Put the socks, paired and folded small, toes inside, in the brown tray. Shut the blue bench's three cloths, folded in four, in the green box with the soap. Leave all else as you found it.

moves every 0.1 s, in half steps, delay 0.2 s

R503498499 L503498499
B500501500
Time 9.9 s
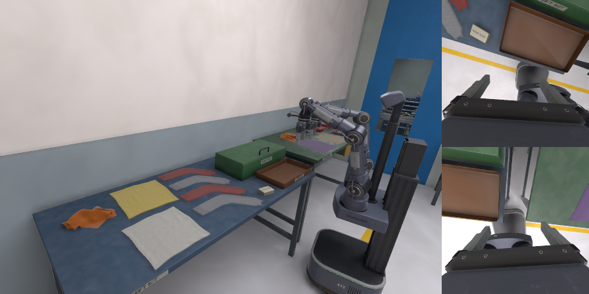C519 R677624678500600500554500584110e752580661 L623608591500600500554500584110e682583552

B501505499
B501510499
L501500498 B502516498
R501500498 B502521497
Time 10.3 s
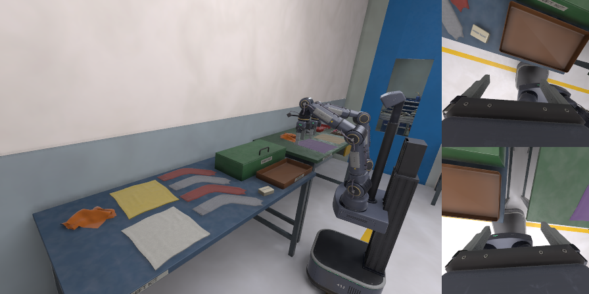C519 R677624677500600500554500584110e752580660 L622608590500600500554500584110e682583552

B503526496
B504531496
B504535496
B505541495
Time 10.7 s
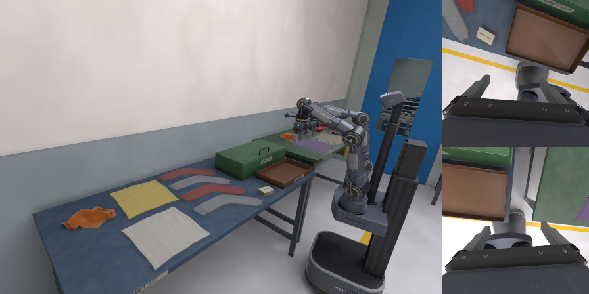C519 R671624671500600500555500584110e747580654 L616608584500600500554500584110e676583546

B505545494
B506550494
B506553494
B507558493
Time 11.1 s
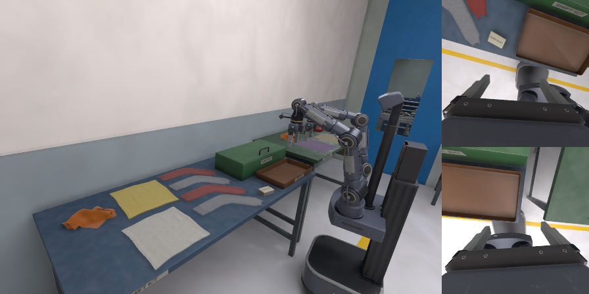C519 R662624658500600500556500583110e738580641 L605608572500600500556500583110e665583534

B507560492
B508564491
B508566492
B508570491
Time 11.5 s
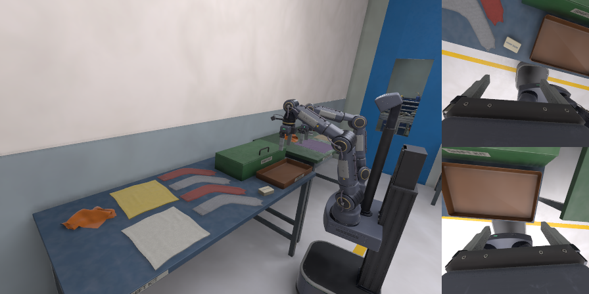C519 R647624642500600500558500582110e724580623 L589608557500600500557500582110e649583518

B509571491
B509574490
B509576491
B509575491
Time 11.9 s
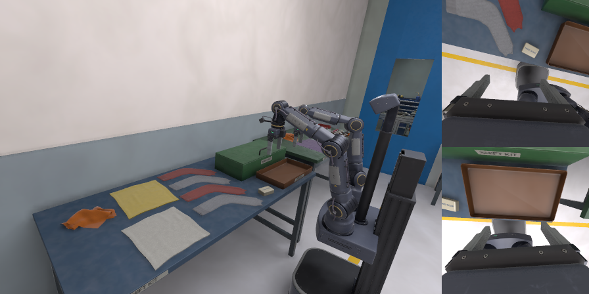C519 R630624622500600500560500580110e706580602 L570608538500600500560500580110e629583498

B510577490
B510578490
B510580490
B509577490
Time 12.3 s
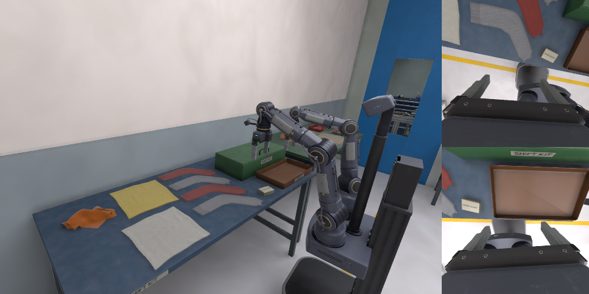C519 R611624601500600500562500579110e686580579 L548608519500600500562500579110e606583477

B509576490
B510578490
B509576491
B509574490
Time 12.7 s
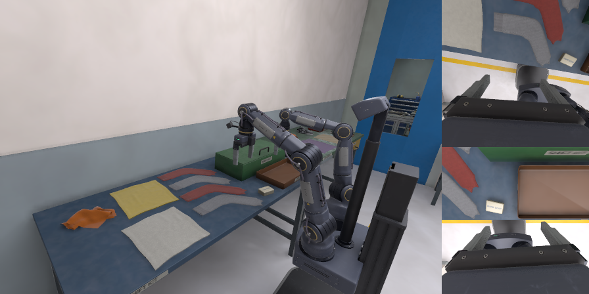C519 R590624579500600500564500577110e665580556 L525608500500600500564500577110e582583456

B508570491
B508568491
B508567492
B508564492
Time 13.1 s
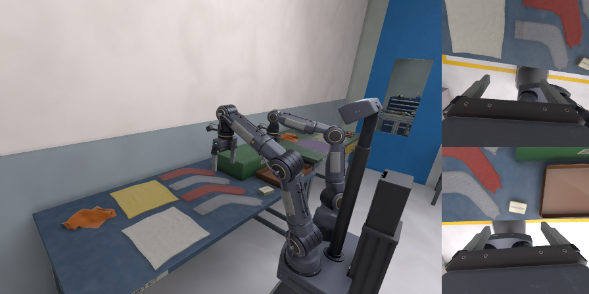C519 R572624562500600500566500575110e644580534 L505608484500600500566500575110e558583437

B508562492
B507557492
B506553493
B506548494
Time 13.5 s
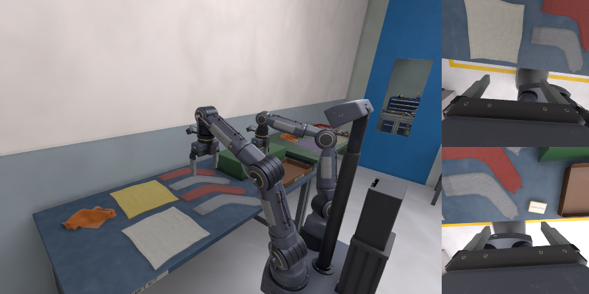C519 R552624544500600500568500573110e625580516 L483608468500600500568500573110e537583421

B506545494
B505541495
B504537496
B503531496
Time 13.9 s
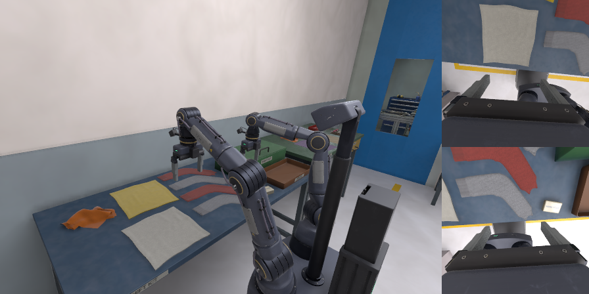C519 R539624532500600500569500572110e611580502 L468608457500600500569500572110e521583409

B503526496
B503521497
B502516498
B501511499
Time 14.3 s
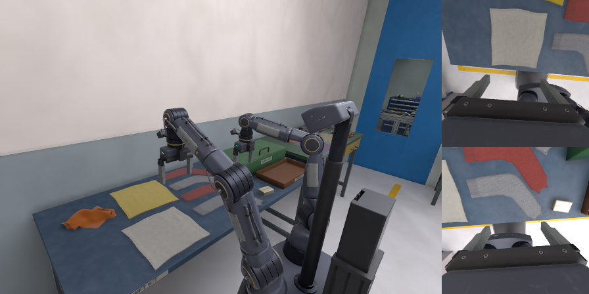C519 R530624525500600500570500571110e601580493 L459608450500600500570500571110e510583401

hold
hold
hold
hold
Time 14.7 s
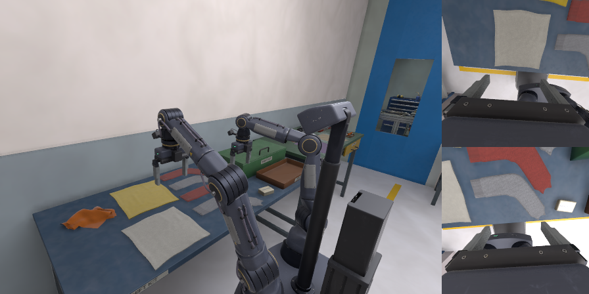C519 R527624522500600500570500571110e597580490 L456608448500600500570500571110e506583398

hold
B501498500
B506491499
B515479499
B524466498
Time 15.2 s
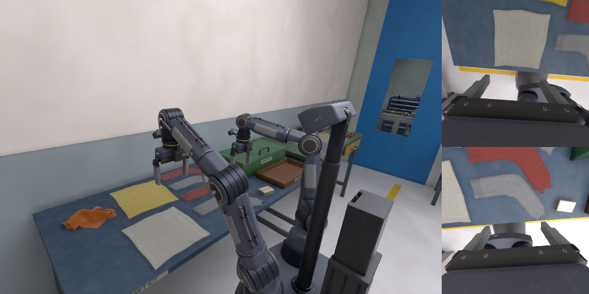C519 R528624523500600500570500571110e598580490 L456608449500600500570500571110e506583399

B529457498
B531453497
B530456497
B526462498
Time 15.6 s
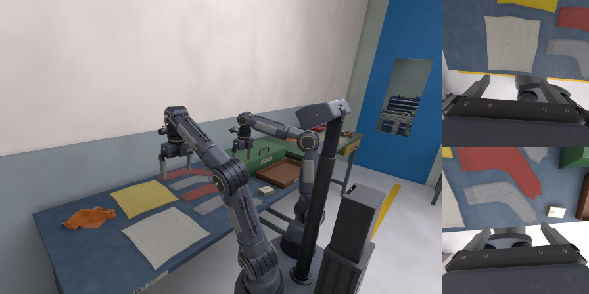C519 R531624538500600500571500571110e601580505 L459608465500600500570500571110e509583414

B519473498
B510486499
hold
hold
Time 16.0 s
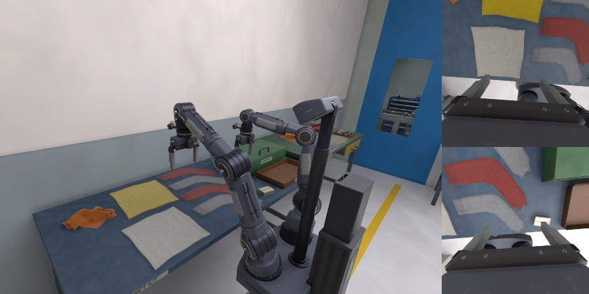C519 R535624558500600500571500570110e605580524 L463608485500600500571500571110e512583433

hold
hold
hold
hold
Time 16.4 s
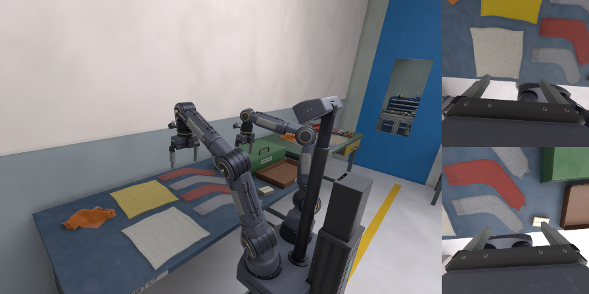C519 R535624558500600500571500570110e605580525 L463608485500600500571500570110e512583434

R493502508500506500495 L497504520501500503495
R485504518500514500490 L491512544503500503490
R478508526500520500500 L485520561505500504500
R478510526500522500485 L484522564505500504485
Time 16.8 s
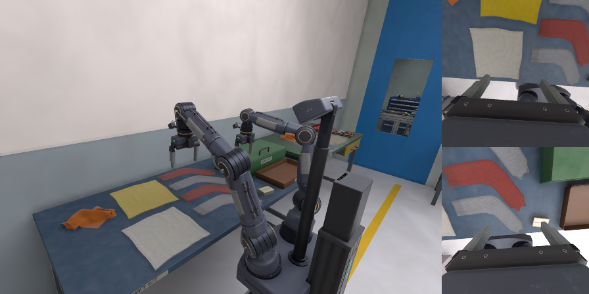C519 R535624559500600500572500569110e604580525 L462609486500600500571500570110e512583435

R477514528500522500500 L483524568506500506500
R475516529502524501495 L482526574506500506495
R474518533502526501500 L481530578506500506500
R474520533499526502495 L480534580506500506495
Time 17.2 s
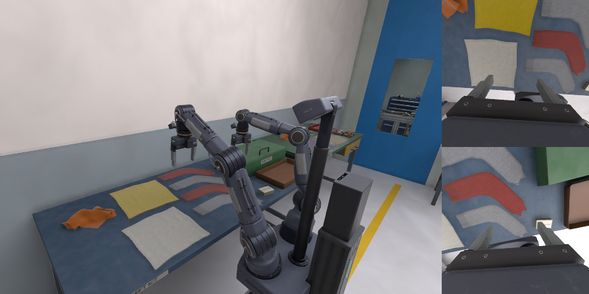C519 R530627564501600500582500558095e597581526 L459613500497600503571500570095e509584443

R474522533499526502500 L480536582508500507500
R474524533500526500495 L479538584508500507495
R474526531502526501500 L480538582507500509500
R476526532502526501495 L481540578506500508495
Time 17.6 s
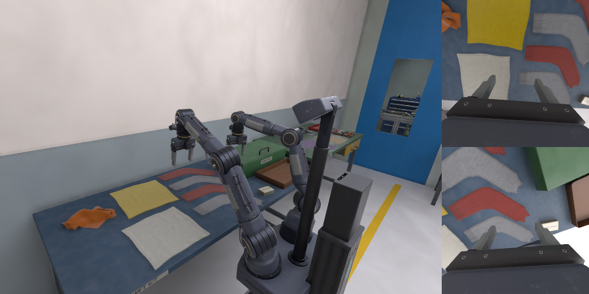C519 R524631572500600500591500541085e588584529 L454621517492599508571500571085e505588454

R477526530500524500500 L482542576506500506500
R479528529500522500495 L479542571506500506495
R481530525500520500500 L481542566508500507500
R484530522501518503500 L485542561506500506500
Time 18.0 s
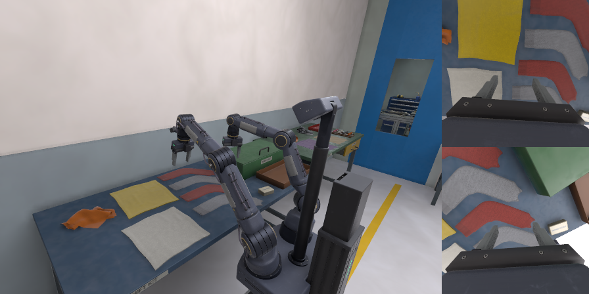C519 R518636578500600500597500524075e581588532 L450629533488599512571500571075e502594466

R489532519501518503500 L487544555507500505500
R492536518500516500495 L486550552507500505495
R490544518500516500500 L487556550506500506500
R490550518500516500500 L487560550504500506500
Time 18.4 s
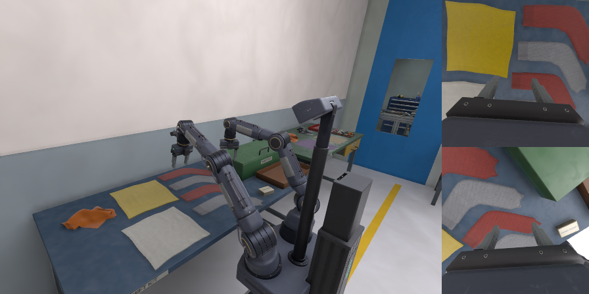C519 R515643584500600500599500511070e576591534 L447639547484597516571500571070e500600474

R494554517500516500500 L487564550504500506500
R494556517500514500495 L485566548506500506495
R494556517502512501500 L489564545506500506500
R495556515502512501500 L490564541505500504500
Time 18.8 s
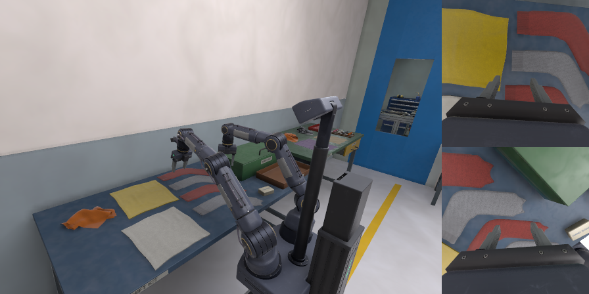C519 R513654587500600500600500499065e572594537 L443651557480596519571500571065e498606481

R495552513500512500500 L489558537505500504500
R496546511500510500495 L491552531505500504495
R499540508 L494542523
R501530504501504503500 L497532516501500503500
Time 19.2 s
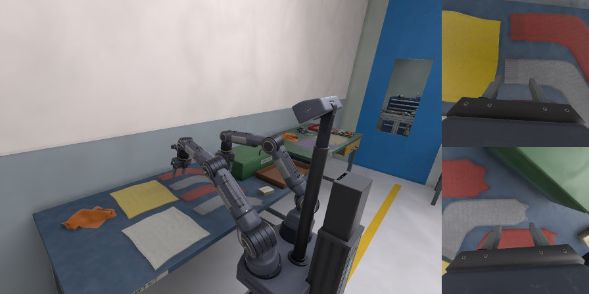C519 R511665591500600500599500490060e569597539 L441665566477595522571500571060e496613487

L499516508
R501502498500502500500 L501506503
R501498498 L501498498502500501500
L501498498
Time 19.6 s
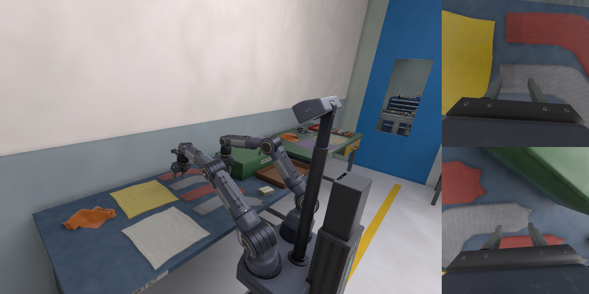C519 R511672592500600500599500486055e568599540 L440672571476594523571500571055e496617490

hold
hold
hold
R503498499 L503498497
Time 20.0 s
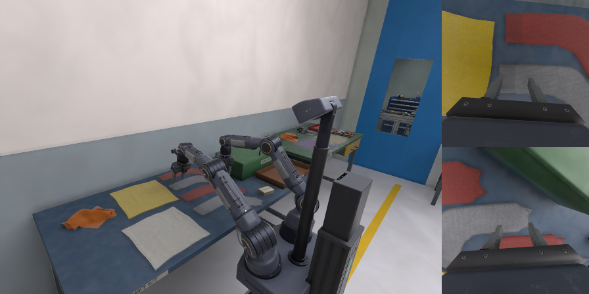C519 R511672592500600500599500486055e568599540 L440672571476594524571500571055e496616490

R503498497 L503496497
hold
hold
hold
R500510500 L501510498
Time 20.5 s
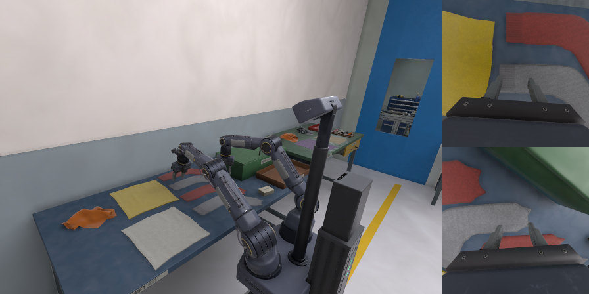C519 R511672592500600500599500486055e568599540 L440672570476594524571500571055e496616489

R496522499 L498520499
R494532498 L497530501
R496532499 L497530501
R497530501 L498528499
R498524499 L496522499
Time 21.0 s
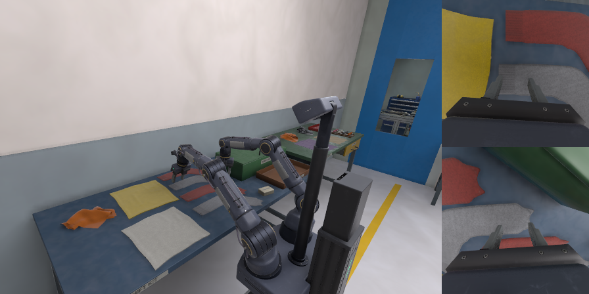C519 R510676592500600500599500486055e566600540 L439676571476594524571500571055e495617490

R500520500 L499518497
R501514498 L501514498
R501510498e491506497 L503510499
R501508498 L503508499
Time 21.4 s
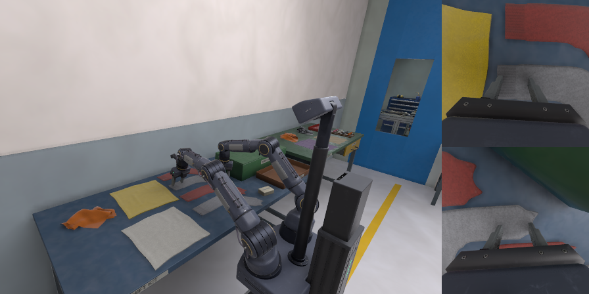C519 R509682592500600500599500486055e565602541 L439681571476594524571500571055e494618490

R503506499 L501506498
R503502499 L501502498
hold
hold
